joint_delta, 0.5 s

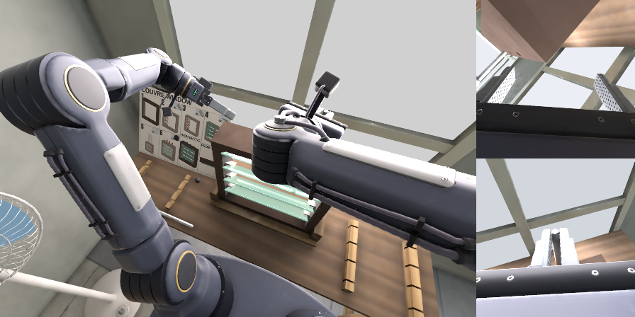R joints -48 20 17 107 -86 82 -76, 434 -1 459, 91 -24 -34, -26 -97 0, 11. L joints 16 19 -8 85 40 85 111, 478 250 352, 16 -83 -54, 66 50 -56, 110. Torso joints 503. Base. Camera 42 31 751, 57 24 -78, 39 -92 0

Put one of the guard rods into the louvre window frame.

R506566480594448480656495 L500500500501500500500500 B500500500
